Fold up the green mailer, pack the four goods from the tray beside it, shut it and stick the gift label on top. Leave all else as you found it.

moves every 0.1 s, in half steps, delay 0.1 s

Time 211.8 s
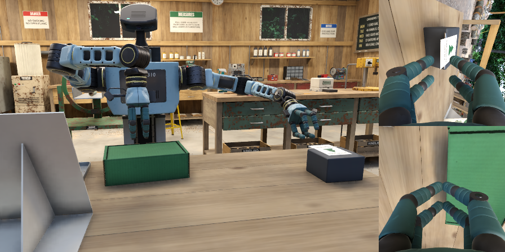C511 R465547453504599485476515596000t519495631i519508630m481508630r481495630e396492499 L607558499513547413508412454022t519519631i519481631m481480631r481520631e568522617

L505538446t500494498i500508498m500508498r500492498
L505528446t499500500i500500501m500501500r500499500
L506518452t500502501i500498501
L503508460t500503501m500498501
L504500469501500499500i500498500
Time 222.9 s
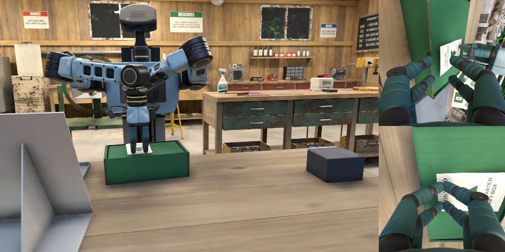C511 R463561464500600500477500597000t519497630i519508631m481508631r481496630e394499497 L456554501520561423515421441023t519519631i519480631m481480631r481519631e510487520

R491492540 L536454508t500522500i500478500m500477500r500523500e542458522
R486494557 L539450513m500482500e543444530
R487502550t500505498 L539446516500500500500e547444534
R493514532 L538448515t500503500
R498516511 L539448510
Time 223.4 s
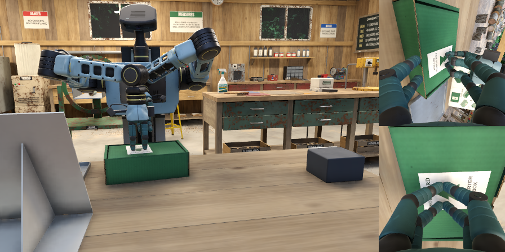C511 R461560472501600499477501597000t519496631i519508631m481507631r481496631e389497497 L463545503519561423515421441068t519542631i519459631m481458631r481542631e517479524

L540450509
R500502503 L540450509i500499500
R499492507 L539450510
R493490529 L539450510
R487492550 L538452512
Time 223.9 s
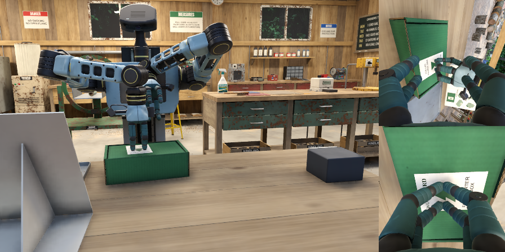C511 R461561473500600500477500597000t519496631i519508631m481507631r481496631e389497497 L471535504519562424515421440069t519543631i519457631m481457631r481543631e529474531

R487504550e482492502 L528464511
R492516533e492498500
R497518513
hold
R499500501
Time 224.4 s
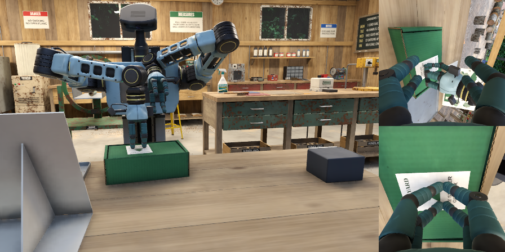C511 R459561479500600499477501597000t519496631i519508631m481507631r481496631e385495498 L476529506519561423515421441070t519543631i519457631m481457631r481543631e536472535

R498492506
R493490529
R487492550
R486504549
R491518532
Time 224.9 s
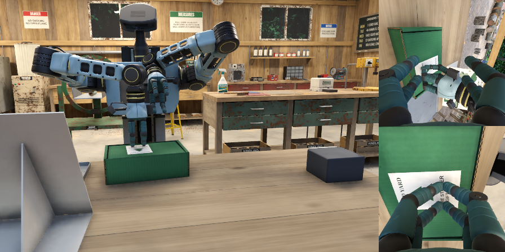C511 R458560484501600500477501597000t519496631i519508631m481507631r481496631e384494498 L476529505519561424515421441070t519543631i519457631m481457631r481543631e536472535

R497520513
hold
hold
L500500500
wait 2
R492476503t500501499i500494498m500496498r500504498
R478442504t500485502i500511501m500511501r500487502
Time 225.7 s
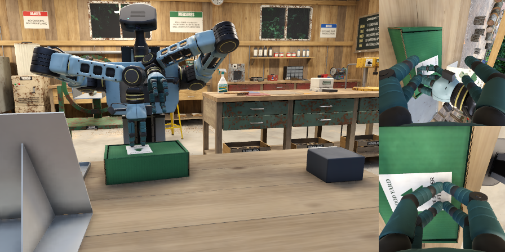C511 R457561486500600499477501597000t519496631i519508631m481507631r481496630e383494498 L475529505520561423515421441070t519543631i519457631m481457631r481543631e536472535

R453418504t500468501i500529501m500529501r500468501
R431412505t500466500i500534500m500534500r500463500
R414420506t500475499
R405426507
R401430506i500506499
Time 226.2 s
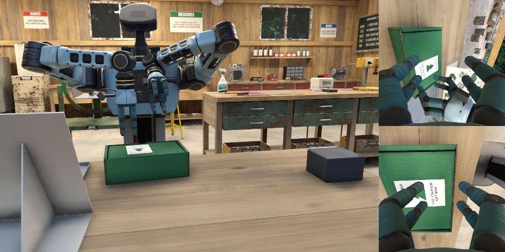C511 R448548487501600499477501597059t519462632i519537632m481537632r481463632e373490502 L476529505519561423515421441070t519543631i519457631m481457631r481543631e536472535

R405436507
R431452505m500501500e447488533
hold
hold
hold
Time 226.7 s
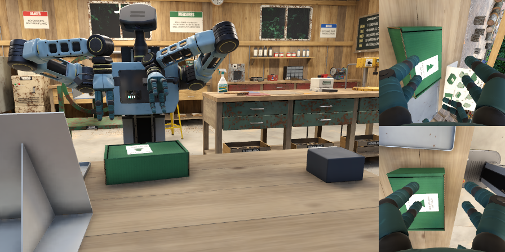C511 R432537488501600499477501597069t519457631i519543631m481543631r481457631e358487510 L475529505520561423515421441070t519543631i519457631m481457631r481543631e536473535

hold
hold
hold
hold
hold
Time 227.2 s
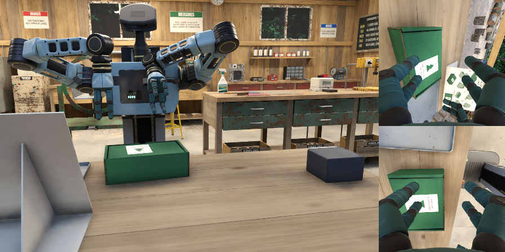C511 R431537488500600500477500597069t519457631i519543631m481543631r481457631e358487510 L475529505520561423515421441070t519543631i519457631m481457631r481543631e536473535

hold
hold
hold
hold
hold
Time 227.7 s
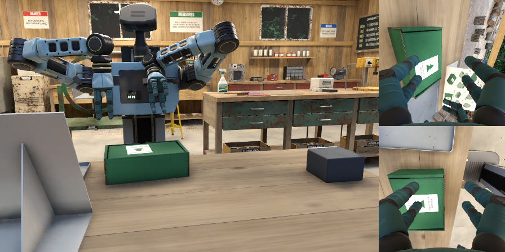C511 R431537488500600500477500597069t519457631i519543631m481543631r481457631e358487510 L475529505520561423515421441070t519543631i519457631m481457631r481543631e536473535

done
